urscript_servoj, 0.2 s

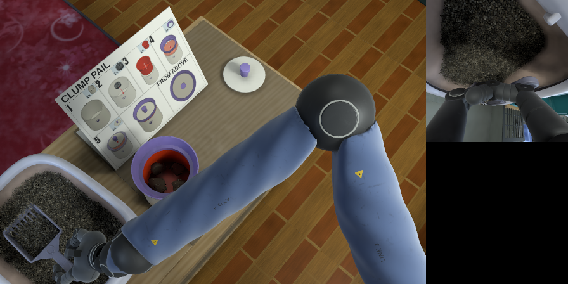R joints 124 16 -122 115 -35 -15 54, 784 160 146, 52 43 -74, -68 74 -5, 0, tips 0 -3 165, 15 -27 116, -15 32 178. Torso joints 531. Base. Camera 445 -27 1173, 30 -26 -92, -65 -76 0
servoj([2.1690, 0.2801, -2.1279, 2.0104, -0.6051, -0.2588, 0.9364])
rq_move(255)
set_thumb([0.000, -0.003, 0.165])
set_index([0.015, -0.027, 0.116])
set_middle([-0.015, 0.032, 0.178])
set_torso([0.531])
set_base([0.000, 0.000, 0.0000])

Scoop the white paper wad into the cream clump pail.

servoj([2.1774, 0.3227, -2.1335, 2.0095, -0.6077, -0.1752, 0.9241])
set_thumb([0.000, 0.003, 0.162])
set_index([0.015, -0.028, 0.115])
set_middle([-0.015, 0.017, 0.173])
set_base([0.000, 0.001, 0.0031])
